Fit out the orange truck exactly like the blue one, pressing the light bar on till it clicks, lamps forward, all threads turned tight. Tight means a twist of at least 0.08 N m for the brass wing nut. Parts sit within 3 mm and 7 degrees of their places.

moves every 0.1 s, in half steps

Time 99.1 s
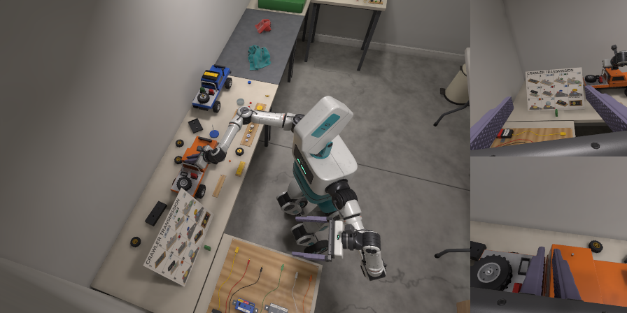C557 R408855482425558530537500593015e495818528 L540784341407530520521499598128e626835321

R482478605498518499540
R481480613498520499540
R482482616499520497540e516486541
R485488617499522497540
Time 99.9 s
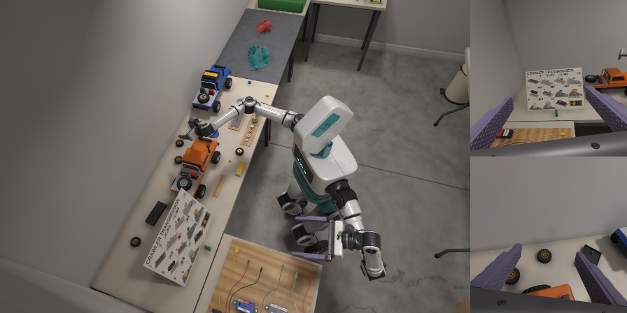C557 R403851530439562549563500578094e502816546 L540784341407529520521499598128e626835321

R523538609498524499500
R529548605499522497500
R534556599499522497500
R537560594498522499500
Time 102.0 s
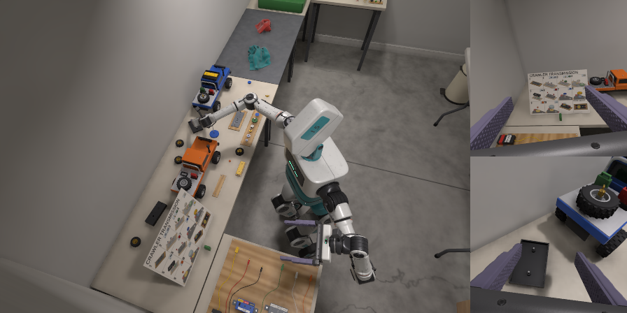C557 R414886585468565569591500542094e505826561 L529784338407530520521499598128e614835317

B535500499
B519500499
hold
R504496502499500502500
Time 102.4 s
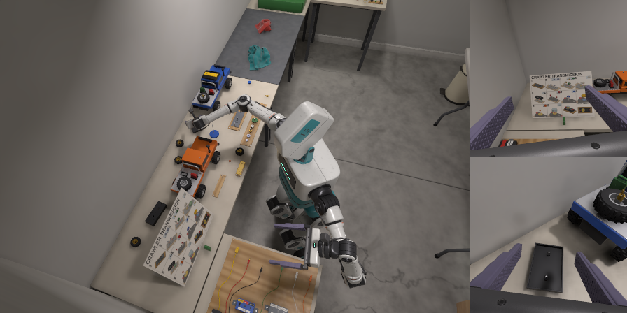C557 R404886582469566569591499541094e495826558 L518784335407530521521499598128e604835314

R502498501
hold
hold
hold
R500504500
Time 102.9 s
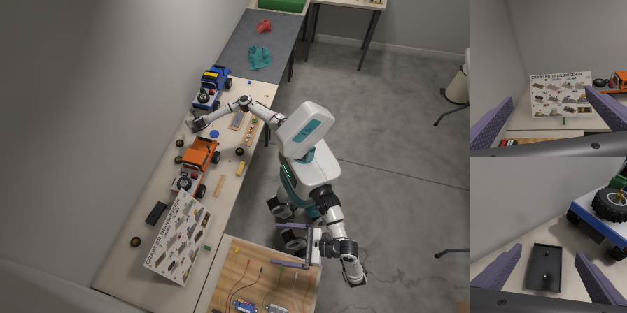C557 R405886583469566569591500542094e496826559 L519784335407530520521499598128e605835314

R498522504
R498542508
R497558512
R494566513
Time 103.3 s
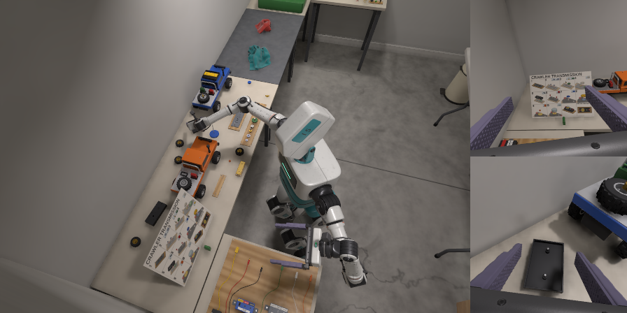C557 R405894584469565569591500541094e495829557 L519784335407530520521499598128e605835314

R494558513
R497544512
R497534512
R496528509
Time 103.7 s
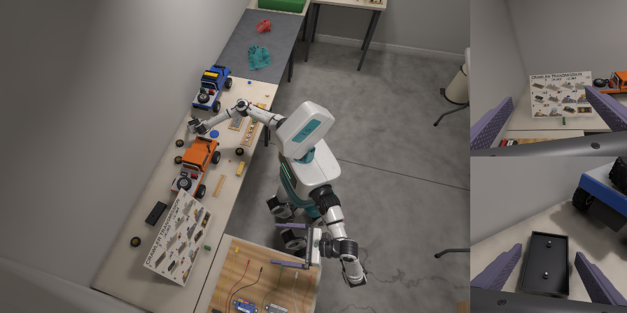C557 R404904587469565569591500541094e493833554 L519784335407530520521499598128e605835314

R498518504
hold
hold
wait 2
R499498502
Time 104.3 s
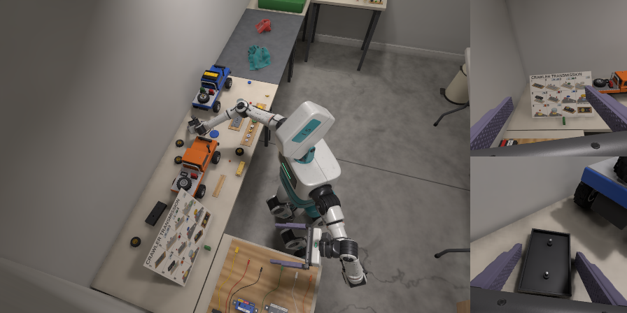C557 R403907587469566569591500542094e493834554 L519784335407530520521499598128e605835314

hold
hold
hold
R502500501500500500460
R502500501500500500460
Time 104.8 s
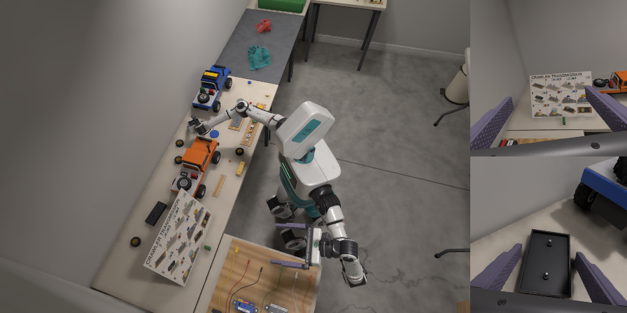C557 R403907588469566569591500542094e493834554 L519784335407530520521499598128e605835314

R500500500500500500460
hold
R500500500500500500460
R500500500500500500490
R501492498500500500490
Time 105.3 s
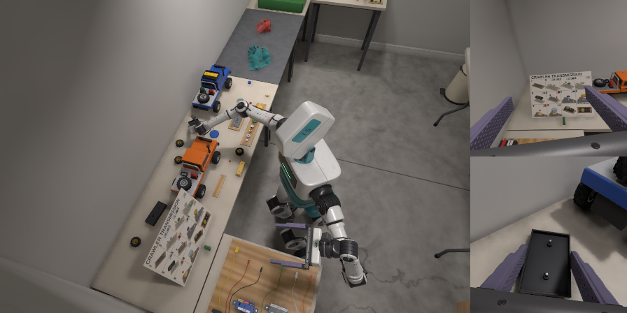C557 R403907588469566569591500542075e493834554 L519784335407530520521499598128e605835314

R499478497500500500490
R501460485500496500500
R502444463500488500500
R505426444500484500500
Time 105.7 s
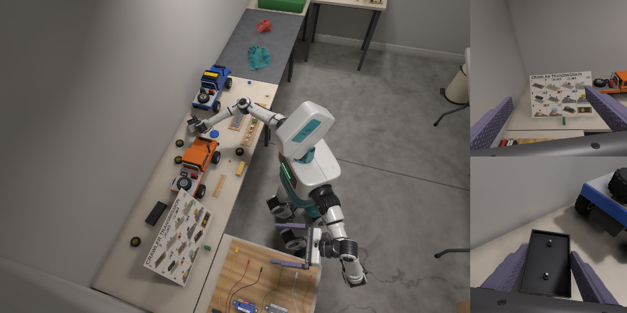C557 R404896582464565567588500547075e495830557 L519784335407530520521499598128e605835314

R507414430500480500500
R507408421500478500500
R508406419500476500500
R507408417500476500500
